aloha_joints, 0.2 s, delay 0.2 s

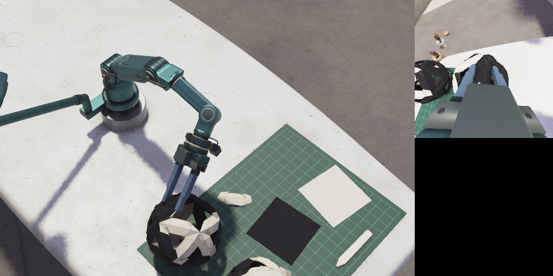R joints -1 51 53 -55 72 118, 436 -195 914, 18 -77 -61, -95 3 -32, 39. Camera 917 -587 2027, -40 43 -81, 73 68 0
[-0.019, 0.893, 0.927, -0.952, 1.250, 2.061, 0.49]

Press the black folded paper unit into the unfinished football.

[-0.019, 0.908, 0.924, -0.955, 1.243, 2.071, 0.47]
